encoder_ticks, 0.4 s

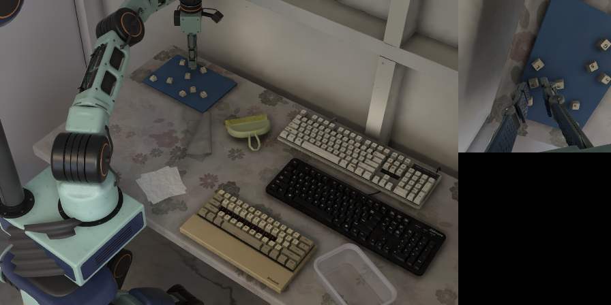R joints -32 72 -42 38 40 80 60, 681 229 46, -1 0 -100, -80 -60 0, 23. Torso joints 252. Base. Camera -599 -873 1332, 56 42 -71, 60 -80 0
1688,2863,1573,2480,2506,2953,2735,23,252,0,0,2048

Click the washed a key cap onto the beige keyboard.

1690,2867,1575,2477,2506,2951,2735,23,252,0,0,2048
